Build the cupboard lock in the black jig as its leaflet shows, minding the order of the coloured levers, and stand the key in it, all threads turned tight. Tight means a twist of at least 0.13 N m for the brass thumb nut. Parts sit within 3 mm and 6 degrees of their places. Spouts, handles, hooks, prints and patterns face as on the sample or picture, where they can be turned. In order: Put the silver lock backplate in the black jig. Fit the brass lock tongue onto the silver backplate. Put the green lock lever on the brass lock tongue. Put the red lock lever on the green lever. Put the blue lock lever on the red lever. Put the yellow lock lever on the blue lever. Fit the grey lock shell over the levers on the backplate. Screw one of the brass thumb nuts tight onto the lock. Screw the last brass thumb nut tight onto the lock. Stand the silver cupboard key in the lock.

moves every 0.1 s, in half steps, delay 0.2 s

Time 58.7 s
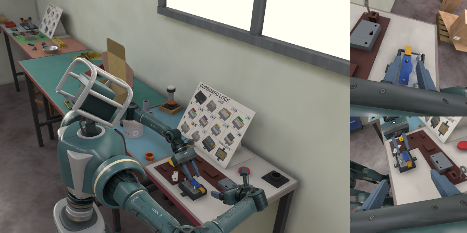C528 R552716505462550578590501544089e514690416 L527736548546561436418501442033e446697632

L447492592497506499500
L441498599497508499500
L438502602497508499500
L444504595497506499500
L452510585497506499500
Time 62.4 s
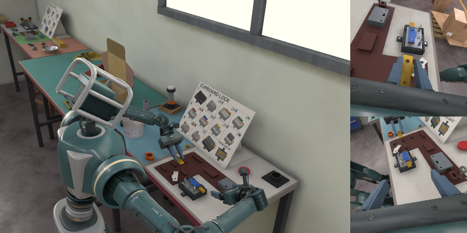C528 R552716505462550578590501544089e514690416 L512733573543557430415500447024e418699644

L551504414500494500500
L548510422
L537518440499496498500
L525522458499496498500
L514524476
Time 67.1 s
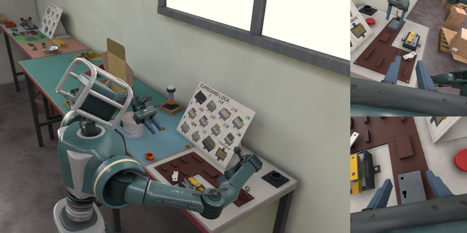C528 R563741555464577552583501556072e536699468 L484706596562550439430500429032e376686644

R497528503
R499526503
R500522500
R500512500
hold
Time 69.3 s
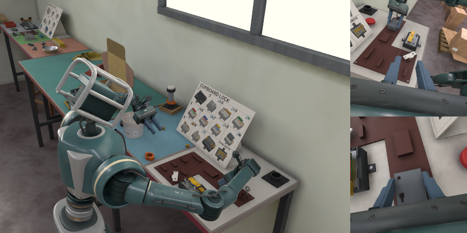C528 R562747556464577552583501556055e536701468 L484706596562550439430500429032e376686644

R436430494
R411450491500498500500
R390472490501496502500
R383492488501496502500e491494456
R390502490
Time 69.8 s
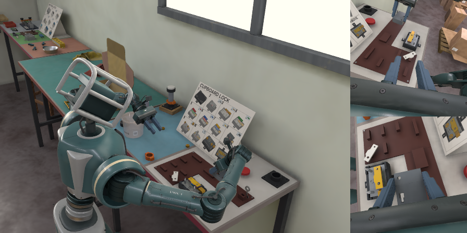C528 R548730555464577552583500556055e536695459 L484706596562550439430500429032e376686644

R413514493498496501500
R438522495
R465526496
R481526497
R494516501
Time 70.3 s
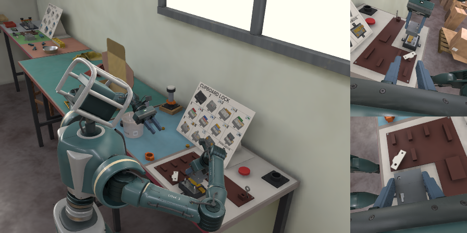C528 R523731552462578551581501559055e534695450 L484706596562550439430500429032e376686644

hold
hold
hold
R502508499502500499500
R499516498
R499522498
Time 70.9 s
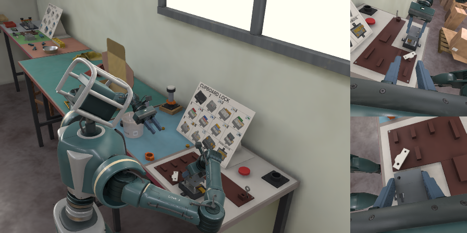C528 R521734552462577551581501559055e533697450 L484706596562550439430500429032e376686644

R500524500
R500522500
R500516500
R500512500
R500512500
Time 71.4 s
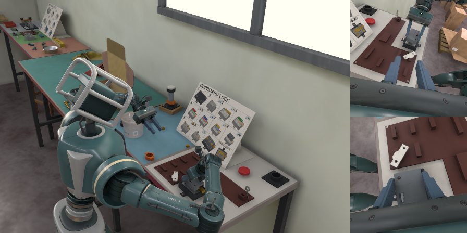C528 R521740552462577551581500559055e533699449 L484706596562550439430500429032e376686644

R500512500
R500510500
R500506500
hold
hold
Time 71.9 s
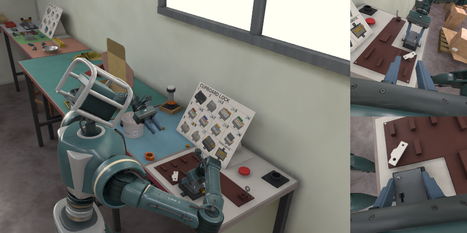C528 R521743552462577551581500559055e533700449 L484706596562550439430500429032e376686644

R500502500500500500510 L504504505503494503506
R500500500500500500507 L509508509505486506500
R500488500 L519514518510474513500
R502472499 L527522525513460520500
R506452493 L535528535516448526500
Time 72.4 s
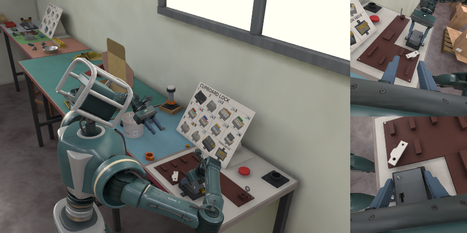C528 R521743552462577551581501559062e532700449 L485707597564554445435500424038e376686644

R508434488501502502500 L541532543516438532500
R512412482503502503500 L546536550513430538500
R515396476503502503500e498458477 L553538555508422542500e621478512
R524392461506502504500e493454470 L554540557503418547500e636476501
R532398449507504506500 L554542557497418547500e637476487
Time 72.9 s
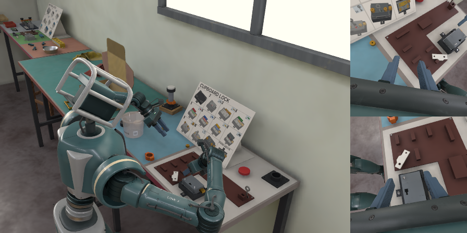C528 R523726549462576553582500558062e533695447 L496716608562577489483499401038e391684647

R543418430510506507500 L553542555490418546500e630488477
R554438415512506508500 L553542555483418545500e620494469
R561462405513508510500 L550544552478422540500
R560482403513508510500 L549546551473426534500
R563492400515508509500 L545548548475436527500
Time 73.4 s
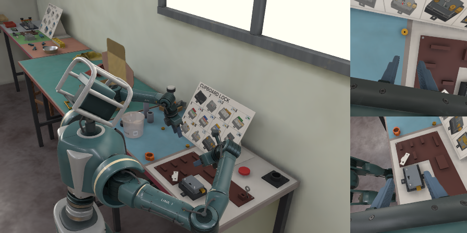C528 R534704532461569561584500554062e527687434 L510726623522597514555500416038e426679643

R562500398515506509500 L540552541479452518500
R560504403512506508500 L532556532486470508500
R555508412512508508500 L525560526493488503500
R549512423511508506500 L515554519
R542514433509506505500 L509540509
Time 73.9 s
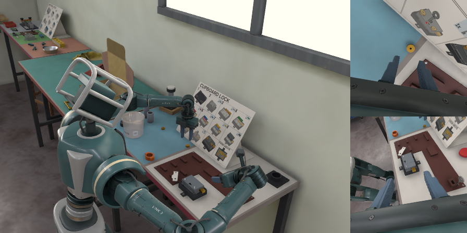C528 R550702505461557572588501548062e517687419 L521740634499600501586501449038e445684633

R532516449506504504500 L503522503501500497500
R520516467505502502500
R511512484
R504504494 L500500500
hold
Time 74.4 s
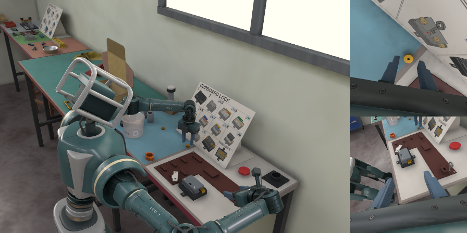C528 R559706491462550578590500544062e513687415 L522747635500600501586501449038e447689631

hold
L500512500
L500522500
L501528502
L501524502
L498514501
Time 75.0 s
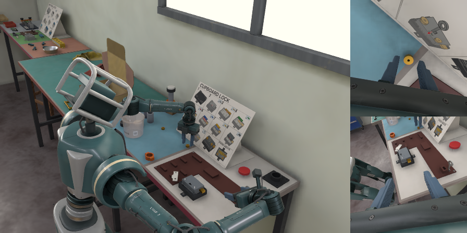C528 R559706491462550578590500544062e513687415 L522749635500600501586501449038e447690631

hold
L500500500
L502500499500500500479
hold
L500500500
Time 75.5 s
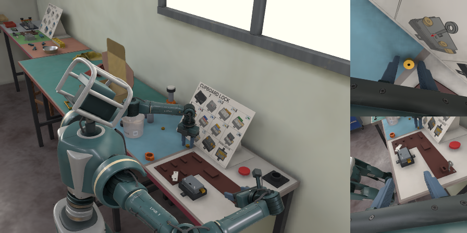C528 R559706491462550578590500544062e513687415 L522753636500600501586501448038e447691631

hold
hold
hold
L500490500
L500478496500498500500
L500460485500494500500
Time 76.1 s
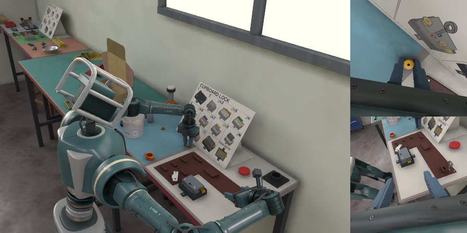C528 R559706491462550578590500544062e513687415 L523753636500600501586501448020e448691631

L498448470500492500500
L497436458500488500500
L496434443500484500500
L496440423500478500500
L494456404501472502500
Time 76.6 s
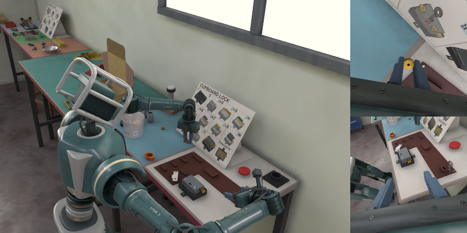C528 R559706491462550578590500544062e513687415 L522742630500600501589500454020e447686632

L494472393499470503500
L494482389498468501500
L493490387500466500500
L492496388500466500500
L494500389498468501500
